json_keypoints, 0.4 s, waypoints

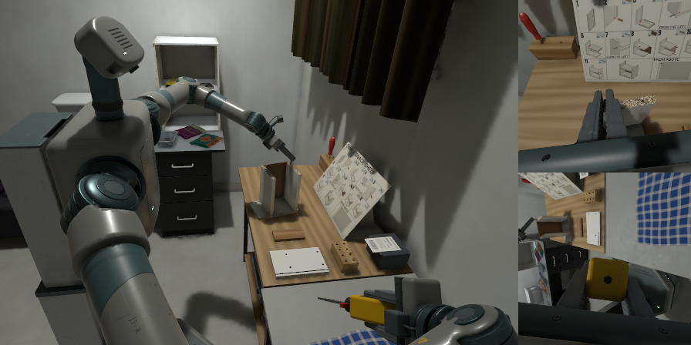R 569 -407 395, 0 72 -69, -15 -69 -71, 42. L 656 502 248, 69 12 -71, 17 -99 0, 6. Base. Camera 272 -763 909, 16 85 -50, 99 -16 4
{"right": {"points": [568.3, -493.4, 477.9, 573.1, -385.8, 416.6, 564.1, -428.3, 372.6]}, "left": {"points": [572.5, 487.3, 333.3, 657.8, 489.0, 247.9, 653.3, 514.6, 247.9]}, "base": [0.0, 0.0, 0.000]}

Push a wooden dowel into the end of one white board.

{"right": {"points": [568.4, -493.4, 478.7, 572.4, -389.2, 413.9, 564.8, -424.8, 376.9]}, "left": {"points": [571.9, 486.8, 323.5, 656.7, 491.5, 238.2, 653.3, 511.2, 238.2]}}
